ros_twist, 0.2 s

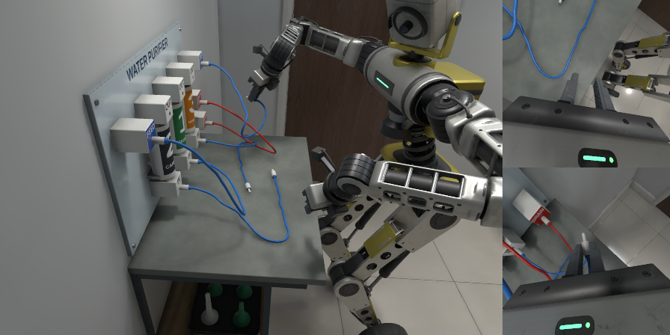R 438 -248 173, 37 -36 -86, -70 -71 0, 13. L 337 254 95, 11 -55 -83, -98 -20 0, 30. Base. Camera 556 849 616, -9 -83 -55, -100 10 1

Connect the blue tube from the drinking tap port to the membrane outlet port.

right_twist: {linear: {x: -0.027, y: 0.054, z: 0.229}, angular: {x: -0.04, y: 0.01, z: 0.74}}
right_gripper: {position: 0.000}
left_twist: {linear: {x: 0.000, y: 0.000, z: 0.000}, angular: {x: 0.00, y: 0.00, z: 0.00}}
left_gripper: {position: 0.030}
cmd_vel: {linear: {x: 0.000, y: 0.000}, angular: {z: 0.00}}
